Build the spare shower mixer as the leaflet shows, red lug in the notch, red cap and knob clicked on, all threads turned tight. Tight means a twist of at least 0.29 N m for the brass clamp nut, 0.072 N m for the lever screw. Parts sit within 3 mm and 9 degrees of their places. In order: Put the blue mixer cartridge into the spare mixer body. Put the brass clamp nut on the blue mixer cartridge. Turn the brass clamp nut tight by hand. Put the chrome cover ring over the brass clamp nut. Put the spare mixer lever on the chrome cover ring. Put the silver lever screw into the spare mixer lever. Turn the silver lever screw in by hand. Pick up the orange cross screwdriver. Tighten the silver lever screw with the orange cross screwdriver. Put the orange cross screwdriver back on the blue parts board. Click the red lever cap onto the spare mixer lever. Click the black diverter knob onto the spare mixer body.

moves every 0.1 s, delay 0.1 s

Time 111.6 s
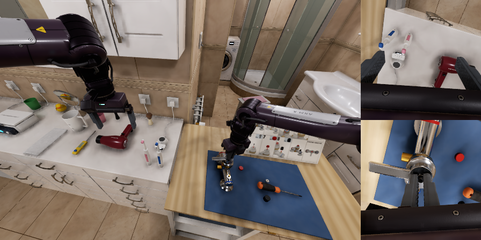C541 R560646346500600500599500517008e605551292 L442587339500600500400500499110e403507275

R500500497499552500500e497502503
R500500497499552500500e496498503
R500500497499553500500
R500500497499553499500e497504503
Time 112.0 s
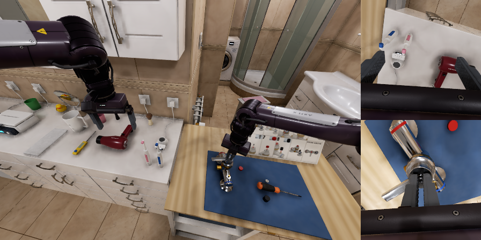C541 R560646346499600500581501441007e605551292 L442587339500600500400500499110e402507275

R500500497499553499500e497498503
R500500498500553500500
R500500498500553500500e498501502
R500500498499553500500e497498503
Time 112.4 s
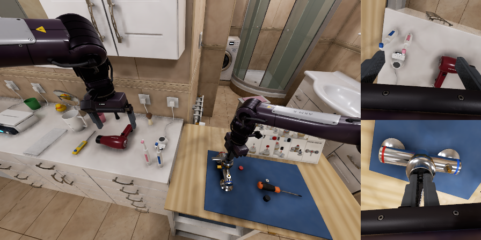C541 R560646346500600500512500401007e605551292 L442587339500600500400500499110e403507275

R500500498499553500500
R500500498500553500500e496499503
R500500498500553500500
R500500498499553500500e498502502
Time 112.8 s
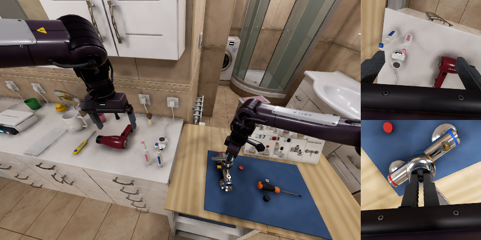C541 R560647346500600500429500430007e605551292 L442587339500600500400500499110e402507275

R500500498499553500500e495499504
R500499498500553500500
R500499498500553500500
R500499498500549500500e499506501
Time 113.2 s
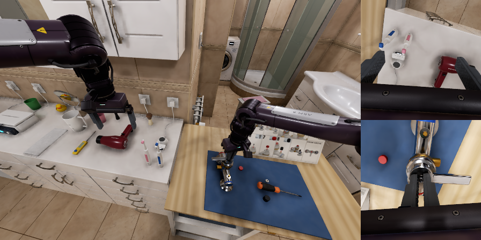C541 R560647346500600500400500494007e605552292 L442587339500600500400500499110e402507275

R500499498500530500500
R500499498500510500500
hold
hold
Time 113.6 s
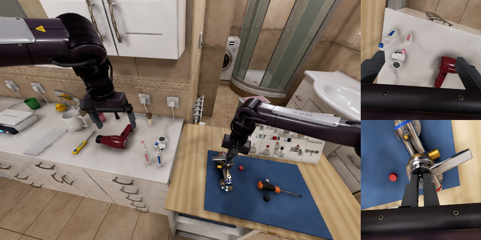C541 R560646346500600500408500540007e605553292 L442586339500600500400500499110e403507275

R501499498500500500511
hold
hold
hold
R500500499500499500500
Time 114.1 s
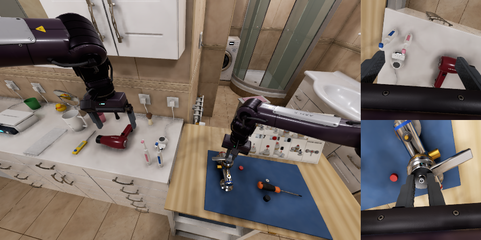C541 R561646345500600500409500540018e606553292 L442586339500600500400500499110e403507275

hold
R499499500500496500500
R499499500500475500500
R499499499500454500500
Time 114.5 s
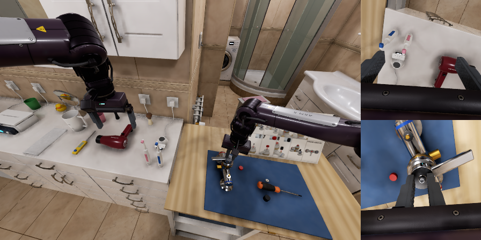C541 R560646346500600500406500533018e605553292 L442586339500600500400500499110e403507275

R500499499500445500500e495492504
R500499498500443500500
R500499499500443500500e494489504
R500499499500443500500
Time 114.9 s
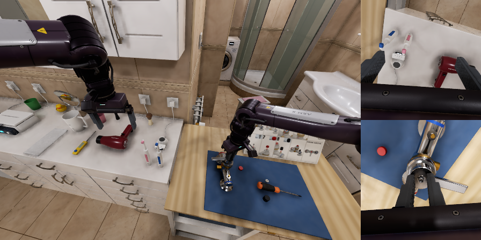C541 R560647346500600500412500452018e604550293 L442587339500600500400500499110e402507275

R500498499500443500500
R499499498500443500500e495491503
R499500499500442501500
R500499499500442500500e492488504
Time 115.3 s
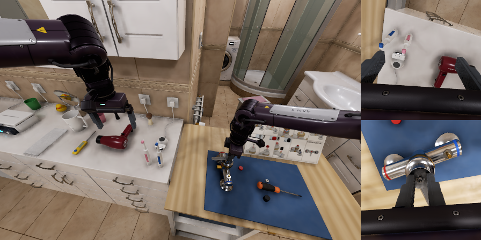C541 R560647346500600499481499402018e603546293 L442587339500600500400500499110e402507275

R500499499501443500500e496494502
R500499499501443501500
R501499498500443500500e499501501
R500499499500443500500
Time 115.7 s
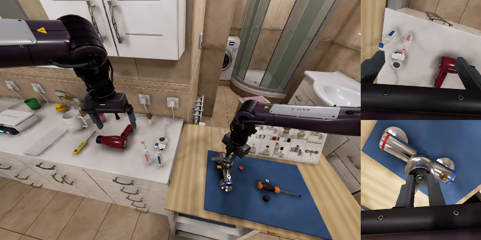C541 R560647346500600500563500423018e602543294 L442587339500600500400500499110e403507275

R500500499500443500500e497503503
R500499499500443500500
R500499498500443500500e498501502
R499498499500443501500
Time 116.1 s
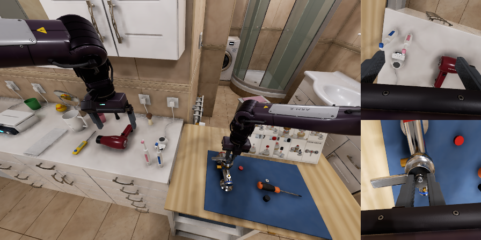C541 R560647346500600499600500499018e601543294 L442587339500600500400500499110e402507275

R500500498500443500500e498502502
R500499499501443500500
R500500498500443500500e498503502
R500499499500443500500
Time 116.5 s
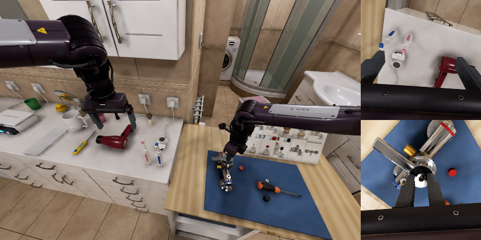C541 R560646346500600500565500576018e601542294 L442587339500600500400500499110e402507275

R501500499500443501500e498502502
R500499499500443501500
R500499498500443500500
R499499499500447500500
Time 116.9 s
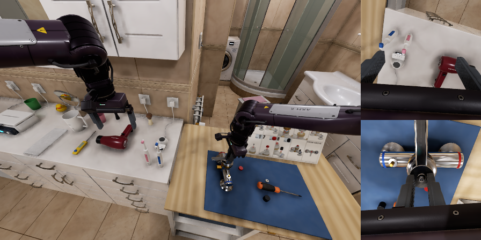C541 R560647346500600500473500596018e601541294 L442587339500600500400500499110e402507275

R500499499500467500500
R500499499500489500500
hold
R500499499500500500500
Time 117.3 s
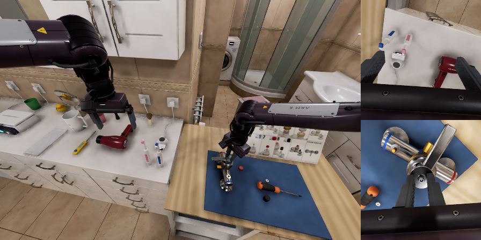C541 R560647346500600499446500584018e600539294 L442587339500600500400500499110e402507275

hold
R500499499500500500482
hold
hold
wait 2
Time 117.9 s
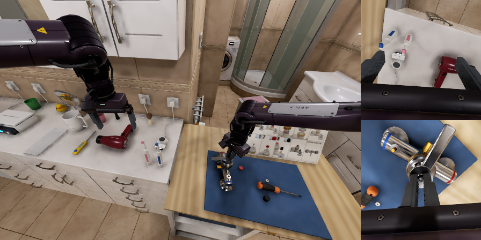C541 R560646346500600499446500584008e600539294 L442587339500600500400500499110e402507275

hold
R500500498500504500500
R500500498500523500500
R500500498500543500500
R500500498500551500500
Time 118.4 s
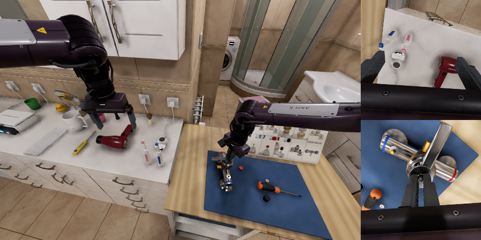C541 R560646346500600500459500591008e600540294 L442587339500600500400500499110e402507275

R500500498500552500500
R500500498500553499500
R500500498500553499500
R500500498500553500500
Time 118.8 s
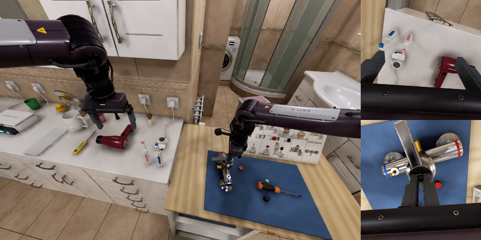C541 R560646346500600500537500593008e603545293 L442587339500600500400500499110e402507275

R500499498500553500500
R500499498500553500500e500509501
R500499498500553500500
R500499498500553500500
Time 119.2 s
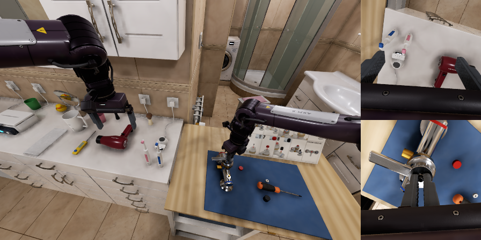C541 R560646346500600500596500528008e604551292 L442587339500600500400500499110e402507275

R500499498500553500500e496500503
R500499498500553500500
R500499498500553500500e496500503
R500499498500553500500e496498503
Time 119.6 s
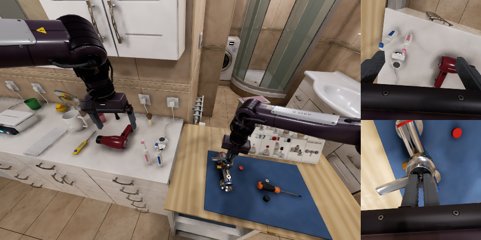C541 R560647346500600500591500458008e605551292 L442587339500600500400500499110e402507275

R500499498500553499500
R500499498499553499500e497501503
R500499498499553500500e495498504
R500499498500552500500
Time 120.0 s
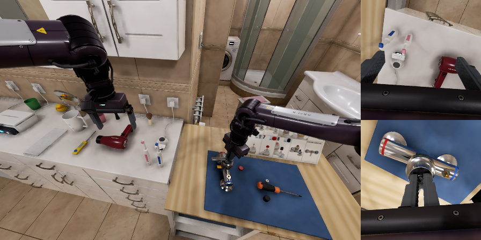C541 R560646346500600500532500405008e605551292 L442587339500600500400500499110e402507275

R500499498500553500500e496500503
R501499498500553500500
R500499498500553500500e497502502
R500499498499553500500e496497503
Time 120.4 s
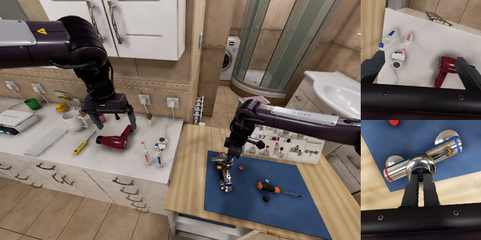C541 R560647346500600500454500411008e605552292 L442587339500600500400500499110e402507275

R500499498499552500500
R500499498500553499500e497501503
R500499498500553500500e498499502
R500499498500553500500
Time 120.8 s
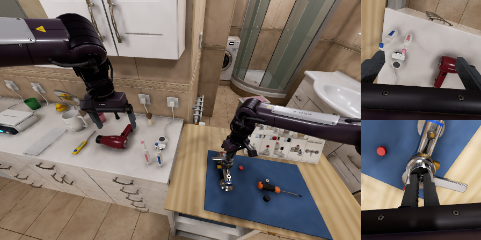C541 R560646346500600500404500473008e605551292 L442587339500600500400500499110e402507275

R500499498500549500500
R500499498500530500500
R500499498500510500500
hold
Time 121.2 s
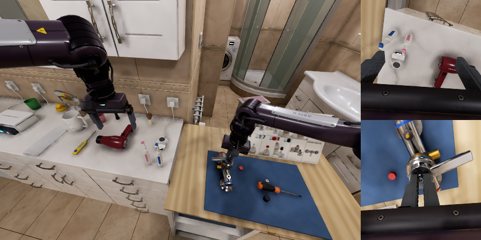C541 R560647346500600500407500538008e605554292 L442587339500600500400500499110e402507275

hold
R500499498500500500511
hold
hold
hold
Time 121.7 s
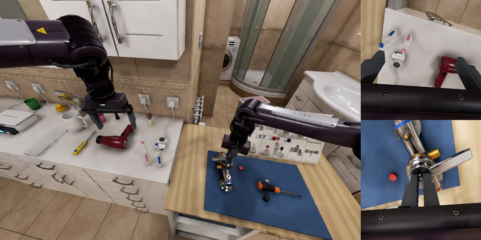C541 R560647346500600500408500539013e605554292 L442587339500600500400500499110e402507275

hold
hold
R500499499500487500500e496496503
R500499499500464500500
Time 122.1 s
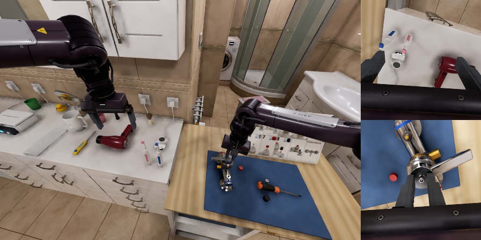C541 R560647346500600500407500537019e605554292 L442587339500600500400500499110e402507275

R499499499500448500500e493491505
R499499498500443500500
R500499499500443500500
R500499499500443500500e494492504
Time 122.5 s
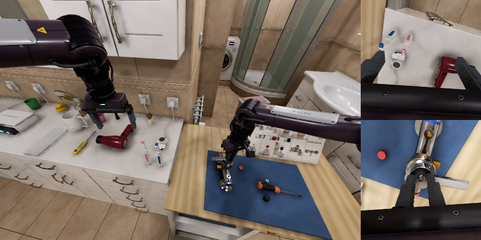C541 R560646346500600500408500461019e604550293 L442587339500600500400500499110e402507275

R500499499500443500500
R500499499500443500500e493489504
R500499499500443500500
R500499499500443500500
